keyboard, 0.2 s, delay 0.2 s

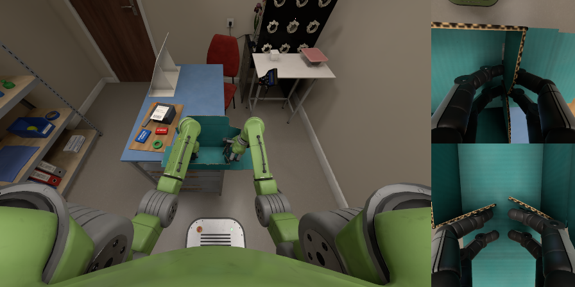R 80 697 374, -31 95 0, 0 0 100, 20, tips 18 -21 143, 18 15 142, -18 15 142, -18 -14 142. L -143 711 376, -14 99 1, -99 -14 1, 0, tips 18 8 145, 18 -4 144, -18 -5 144, -18 7 146. Base. Head 0 57. Camera 1568, 0 84 54, 100 0 0

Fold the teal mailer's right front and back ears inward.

R> a10 r1 z37 thumb 1 -7 1 index 0 8 0 middle 0 3 0 ring 0 -3 0
